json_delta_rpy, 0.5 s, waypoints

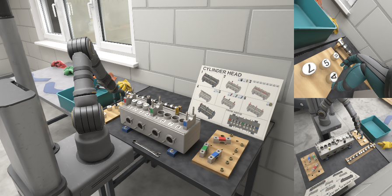R 440 287 857, 0 0 -100, 100 9 0, 50, tips 13 8 105, 20 71 105, 5 71 105. Base. Camera -276 -609 1433, 66 61 -44, 66 -75 -5

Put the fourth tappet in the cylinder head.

{"arm": {"position": {"x": 1.0, "y": -0.6, "z": -18.5}, "grip": 0.50, "thumb": {"thumb_x": 0.0, "thumb_y": 5.0, "thumb_z": 0.0}, "index": {"index_x": 0.0, "index_y": -5.0, "index_z": 0.0}, "middle": {"middle_x": 0.0, "middle_y": -5.0, "middle_z": 0.0}}}
